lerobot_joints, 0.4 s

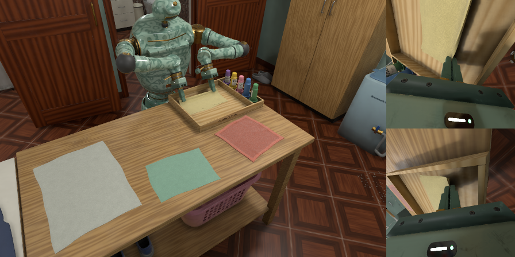R joints 120 25 -108 132 -149 99 -8, 472 -76 30, 49 0 -87, -87 0 -49, 2. L joints 94 40 -84 138 93 -122 45, 479 132 31, 51 0 -86, -86 0 -51, 2. Torso joints 166. Base. Camera 1487 -658 795, -64 41 -64, 54 84 0
{"right_j1.pos": 119.9, "right_j2.pos": 24.8, "right_j3.pos": -108.4, "right_j4.pos": 132.4, "right_j5.pos": -149.3, "right_j6.pos": 99.5, "right_j7.pos": -8.4, "right_grip.pos": 2, "left_j1.pos": 94.5, "left_j2.pos": 39.8, "left_j3.pos": -84.3, "left_j4.pos": 137.8, "left_j5.pos": 93.1, "left_j6.pos": -122.2, "left_j7.pos": 45.3, "left_grip.pos": 2, "t1.pos": 166.3, "forward.pos": 0.0, "left.pos": 0.0, "turn_left.pos": 0.0}

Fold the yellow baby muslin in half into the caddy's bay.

{"right_j1.pos": 119.9, "right_j2.pos": 24.8, "right_j3.pos": -108.3, "right_j4.pos": 132.3, "right_j5.pos": -149.1, "right_j6.pos": 99.4, "right_j7.pos": -8.6, "right_grip.pos": 18, "left_j1.pos": 94.4, "left_j2.pos": 39.9, "left_j3.pos": -84.3, "left_j4.pos": 137.9, "left_j5.pos": 92.6, "left_j6.pos": -122.1, "left_j7.pos": 45.4, "left_grip.pos": 18, "t1.pos": 166.4, "forward.pos": 0.1, "left.pos": -0.1, "turn_left.pos": 0.0}
